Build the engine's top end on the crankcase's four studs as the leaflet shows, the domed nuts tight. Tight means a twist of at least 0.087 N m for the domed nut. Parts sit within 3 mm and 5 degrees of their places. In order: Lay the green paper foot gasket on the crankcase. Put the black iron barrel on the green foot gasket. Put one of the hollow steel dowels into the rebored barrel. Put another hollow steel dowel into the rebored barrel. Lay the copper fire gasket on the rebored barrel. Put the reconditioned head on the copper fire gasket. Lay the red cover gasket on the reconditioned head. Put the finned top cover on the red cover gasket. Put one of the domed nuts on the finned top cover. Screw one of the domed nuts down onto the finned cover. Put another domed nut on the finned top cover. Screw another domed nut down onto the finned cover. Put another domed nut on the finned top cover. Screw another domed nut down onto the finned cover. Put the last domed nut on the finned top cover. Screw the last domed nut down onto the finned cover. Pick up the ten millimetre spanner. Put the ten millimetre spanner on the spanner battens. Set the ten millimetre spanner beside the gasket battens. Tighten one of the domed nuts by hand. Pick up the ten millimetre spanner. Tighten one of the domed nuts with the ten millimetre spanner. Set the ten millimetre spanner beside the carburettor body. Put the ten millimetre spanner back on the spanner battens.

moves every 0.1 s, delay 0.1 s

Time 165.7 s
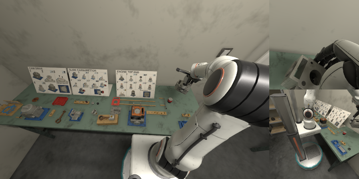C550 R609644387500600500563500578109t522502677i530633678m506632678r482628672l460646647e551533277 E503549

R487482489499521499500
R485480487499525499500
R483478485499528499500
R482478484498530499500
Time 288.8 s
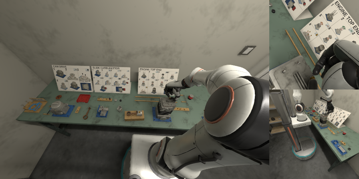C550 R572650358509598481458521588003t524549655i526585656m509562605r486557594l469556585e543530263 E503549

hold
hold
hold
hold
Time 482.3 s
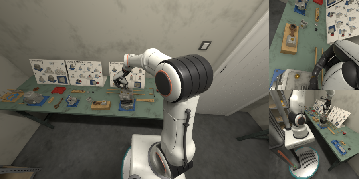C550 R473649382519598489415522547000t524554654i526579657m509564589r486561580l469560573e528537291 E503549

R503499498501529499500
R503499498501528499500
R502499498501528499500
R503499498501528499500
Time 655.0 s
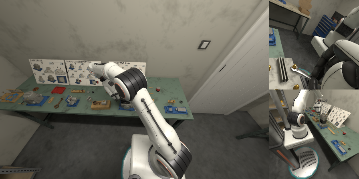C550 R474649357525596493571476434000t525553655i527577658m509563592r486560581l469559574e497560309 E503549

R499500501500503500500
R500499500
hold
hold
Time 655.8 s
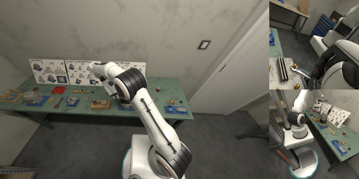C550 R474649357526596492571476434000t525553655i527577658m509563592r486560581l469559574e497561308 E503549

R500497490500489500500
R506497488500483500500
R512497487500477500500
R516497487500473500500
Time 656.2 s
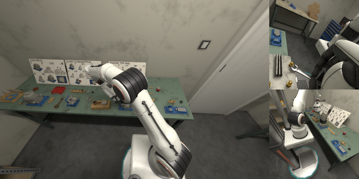C550 R474649354526596497581476447000t525553655i527577658m509563592r486560581l469559574e497556302 E503549

R519498489500471500500
R520498491500470499500
R520498494500471499500
R520498496500473500500
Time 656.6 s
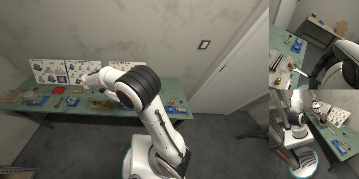C550 R481648350525596508596477486000t525553655i527577658m509563592r486560581l469559574e504544289 E503549

R517499498500477500500
R514499500500481499500
R512500502501485499500
R510500502501488500500
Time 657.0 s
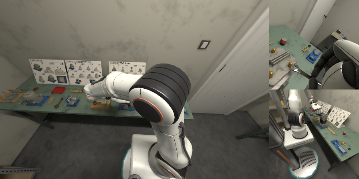C550 R488649350520597516595476521000t525553655i527577658m509563592r486560581l469559574e514537279 E503549

R506499501500493500500
hold
hold
R501500499
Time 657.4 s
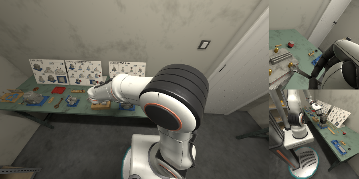C550 R490649351518596519592476532000t525552655i527577658m509563592r486560581l469559574e518535276 E503549

R501500499
R500500500502500500500
R498500502
R499500503501499500500
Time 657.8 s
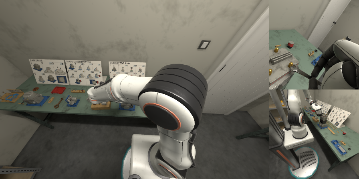C550 R490649351519596520592476531000t525552655i527577658m509563592r486560581l469559574e518535276 E503549

R500500505
R502500505501500501500
R501499504
R501499502
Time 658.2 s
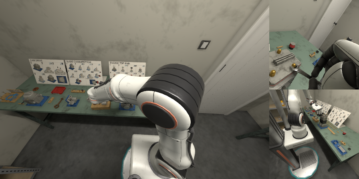C550 R490649353518596521592476531000t525552655i527577658m509563592r486560581l469559574e517535276 E503549

hold
hold
hold
R500500499500502500500
R499500499500503500500
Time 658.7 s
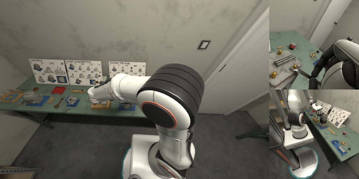C550 R489649354518596522592476531000t525552655i527577658m509563592r486560581l469559574e517535276 E503549

R498500499500504500500
R499500499500504500500
hold
hold
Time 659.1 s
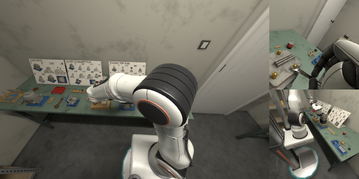C550 R489649353519596521593476526000t525553655i527577658m509563592r486560581l469559574e515536278 E503549

R500499499
hold
R500499500500501500500
R499499499500503500500
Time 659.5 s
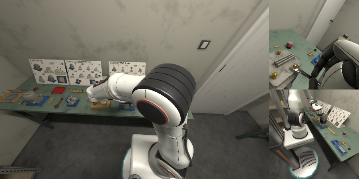C550 R489650353519596521593476526000t525553655i527577658m509563592r486560581l469559574e515536278 E503549

R498499499500505500500
R497500499500505500500
R497500499500505500500
hold
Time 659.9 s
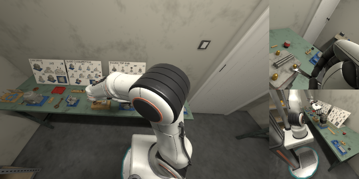C550 R488650353521596519595476520000t525553655i527577658m509563592r486560581l469559574e513537280 E503549

hold
hold
R500498500500502501500
R498498500500504501500
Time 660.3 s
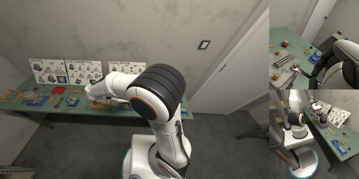C550 R487650353521596519595475518000t525553655i527577658m509563592r486560581l469559574e512538281 E503549

R498499500500505500500
R498499499500505500500
hold
hold
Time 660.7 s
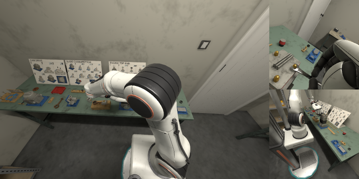C550 R486649353522596517596476511000t525553655i527577658m509563592r486560581l469559574e510539282 E503549

hold
R502499498500497500500
R503498497500494500500
R503496493500495500500
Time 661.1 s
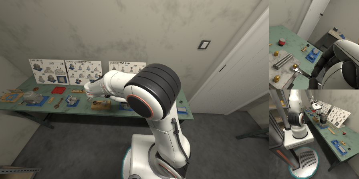C550 R486649353522596517596476512000t525553655i527577658m509563592r486560581l469559574e511539282 E503549

R501493491501497500500
R499484492501496500500
R496476496500492500500
R493479503500483500500i501495496
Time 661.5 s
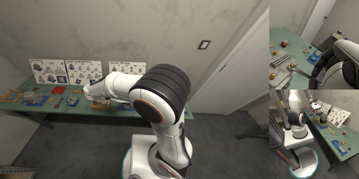C550 R487646351521596519595476519000t525553655i527577658m509563592r486560581l469559574e514537278 E503549

R491489508500475500500
R491503509500476500500t500504499i500497499
R493514507500481500500t500503499
R497517505500489500500
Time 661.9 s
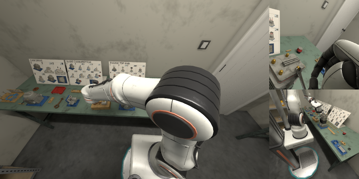C550 R482642354514596524585476546000t525555654i527573655m509563592r486560581l469559574e521533272 E503549

R499514503t500503499i500497499
R501508501501499501500
R501502500
Rt500501500i500499500m500500501r500500501l501500501
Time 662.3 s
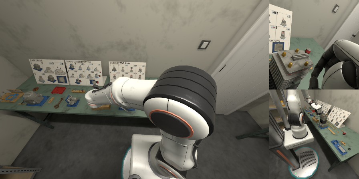C550 R481648355512596525580476555000t525555654i527573656m509563592r486560581l469559574e520534273 E503549

Rm500499502r500499502l501499502
Rt500502499m500499503r500499503l501499503
Ri500498499m500499503
Rm500500503r500500502
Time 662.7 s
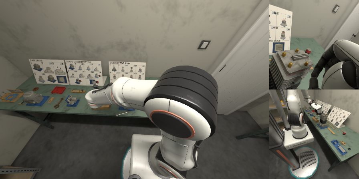C550 R481648355512596526580476555000t524555655i527573656m509562593r486559584l470558576e520534273 E503549

hold
Rt507504501i498510506m500498505r500499501
Rt540522499i496548516m498503538r500495515l501499502
Rt560544487i500594506m495551578r497517564l500499533
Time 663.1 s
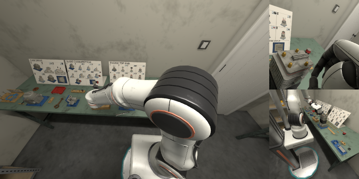C550 R481648355511596526580476555000t528557655i526578660m509560599r486558586l470558577e520534273 E503549

Rt556561469i512612477m494630562r490584583l488534567
Rt525567454i513574473m498645515r489647538l473596556
Rt493555458i511532480m501601476r492629491l470611515
Rt491529476i504511490m503536477r499555479l481571488
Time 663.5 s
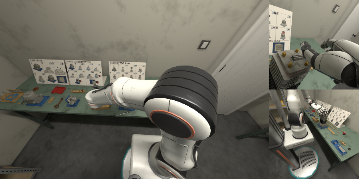C550 R481648355511596526580476555045t594627620i535694647m504694665r476668666l452617650e520534273 E503549

Rt491508495i499497504r501509492l497525485
Rt498484511i489459529m499463521r501477515l502499500
Rt488463519i486409540m499387516r504417519l508457516
Rt474445515i490391527m502358465r508370479l520405497
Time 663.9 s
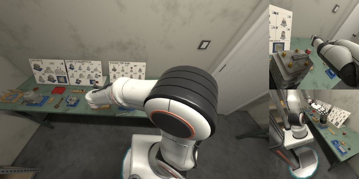C550 R481648355512596525580476555024t580638614i530676663m505690666r476684656l443661633e520534273 E503549

Rt456436499i497416506m504397432r509389435l523402460
Rt463454493i502455495m503461440r505446432l513439441
Rt475472491i501486497m501495477l508483456
Rt491493494i500496499m500499494r501499490
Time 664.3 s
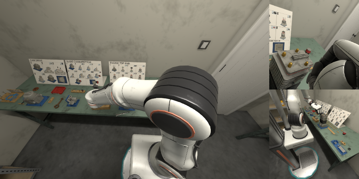C550 R481648355512596525580476555000t537570618i524575679m508562609r486557602l466555595e520534273 E503549

R501499499t496495498i501494498r500501494l502500494
R501499491t498497499i500497499r500501495
R500500480i500498499
R500510476502505500500i500498500
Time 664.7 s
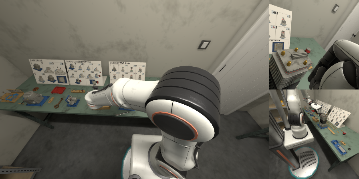C550 R481648353512596525580476555000t530564614i524570677m508562606r486557594l469555585e521534272 E503549

R501522478504512500500i499503501
R502537487506519500500
R503546495507523500500i500498500
R503551500508525499500
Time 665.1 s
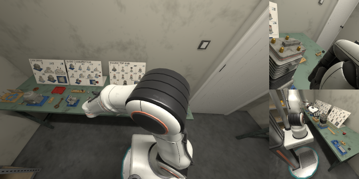C550 R481659345517594530590473535000t530563614i524572678m508562606r486557594l469555585e512537275 E503549

R504550501508526498500
R504546501506523498500
R503540502505518499500
R503532506503511500500
